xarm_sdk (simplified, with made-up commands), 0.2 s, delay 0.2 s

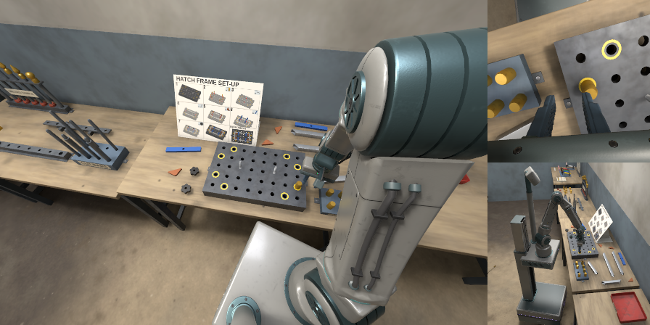R 384 97 120, 1 1 -100, -11 99 1, 34. Base. Head 26 56. Camera -13 182 725, 50 25 -83, 44 -90 0
arm.set_servo_cartesian([383.8, 97.4, 119.6, 179.7, 0.4, -173.8])
arm.set_gripper_position(261)
base.move(0.0, 0.0, 0.0)
head.move(26.4, 55.9)

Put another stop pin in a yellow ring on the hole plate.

arm.set_servo_cartesian([374.8, -6.1, 80.8, 179.8, -0.2, -173.8])
arm.set_gripper_position(279)
base.move(-0.1, 0.0, 0.0)
